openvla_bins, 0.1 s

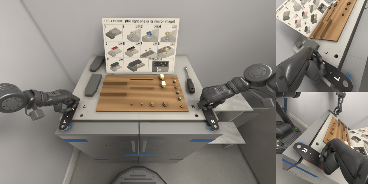R 316 79 531, -4 65 75, -100 -2 -4, 0, tips 16 35 106, 19 55 108, 7 44 64, -10 41 57, -22 41 52. L -312 79 532, 2 63 78, -58 64 -50, 0, tips 18 -36 106, 19 -56 108, 7 -45 63, -10 -42 56, -22 -42 51. Base. Head 0 43. Camera 464, 0 -65 -76

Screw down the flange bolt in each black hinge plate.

128 129 128 130 146 150 0 128 128 128 128 128 128 128 128 128 128 128 128 128 128 128 128 128 128 128 146 148 0 128 128 128 128 128 128 128 128 128 128 128 128 128 128 128 128 128 128 128 128
